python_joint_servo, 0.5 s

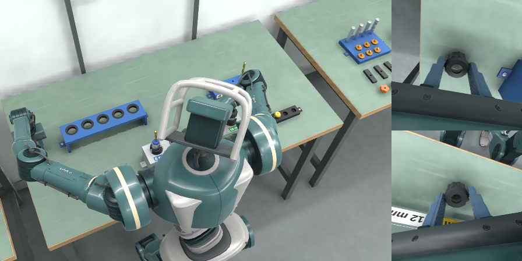R joints 77 30 -114 132 -119 76 -103, 244 -88 828, -1 0 -100, -50 86 1, 41. L joints 81 42 -109 48 -78 68 5, 568 419 827, -1 0 -100, 0 -100 0, 41. Torso joints 415. Base. Camera -484 335 2307, 49 -29 -82, -44 -89 6
right.servo_j([1.338, 0.526, -1.988, 2.301, -2.083, 1.323, -1.789])
right.gripper.move(0.041)
left.servo_j([1.419, 0.731, -1.900, 0.833, -1.357, 1.183, 0.082])
left.gripper.move(0.041)
torso.move(0.415)
base.move(0.000, 0.000, 0.000)

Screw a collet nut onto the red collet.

right.servo_j([1.481, 0.559, -1.850, 2.410, -1.861, 1.407, -1.786])
right.gripper.move(0.032)
left.servo_j([1.661, 0.864, -1.992, 1.338, -1.428, 1.243, 0.655])
left.gripper.move(0.031)
torso.move(0.416)
